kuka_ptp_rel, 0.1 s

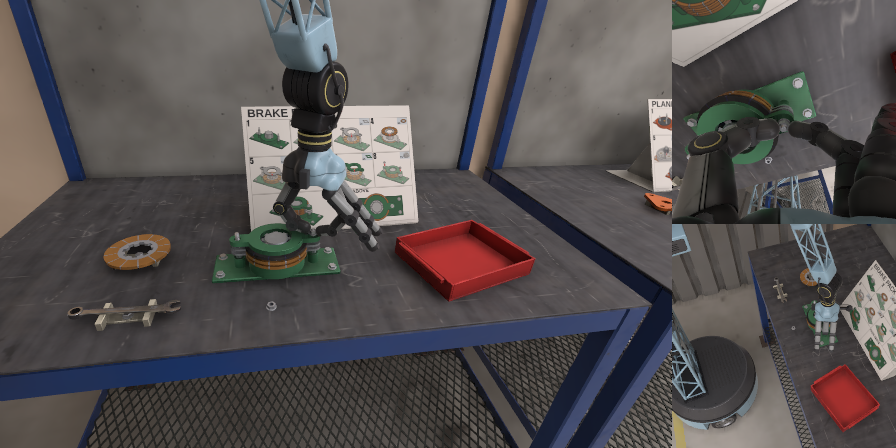R joints 31 70 -7 89 19 22 67, 616 -409 77, 0 1 -100, -47 -88 -1, 10, tips 0 -18 158, 30 122 159, 0 16 160, -30 124 157. Torso joints 892. Base. Camera -1 -283 447, 84 -24 -49, -25 -97 4

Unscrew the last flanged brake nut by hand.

PTP_REL {A1 0.65, A2 -0.08, A3 0.74, A4 0.01, A5 -1.27, A6 -0.17, A7 -2.36}
GRIP(7.2)
SET_thumb({thumb_x 0.0, thumb_y 2.0, thumb_z -0.8})
SET_index({index_x 0.0, index_y -2.0, index_z 1.3})
SET_middle({middle_x 0.0, middle_y 0.1, middle_z -1.7})
SET_ring({ring_x 0.0, ring_y -2.7, ring_z 2.2})
